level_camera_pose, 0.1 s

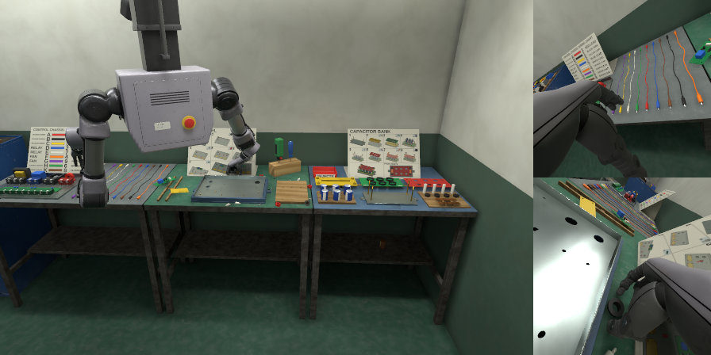R -202 803 1842, -5 100 0, -97 -5 22, 26, tips 15 18 125, 23 74 126, 5 43 74, -11 40 66, -27 38 60. L -833 591 1456, 0 100 0, 44 0 -90, 96, tips 15 12 123, 26 -105 124, 5 -106 125, -16 -106 122, -40 -102 103. Base. Camera 1599, 0 40 92, 100 1 0
R450701710495600500403495522026t500500500i500500500m500500500r500500500l500500500 L292648614500600500544500410096t500500500i500500500m500500500r500500500l500500500 B500500500

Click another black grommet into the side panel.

R450701710496600500402496522024t499503500i500498500
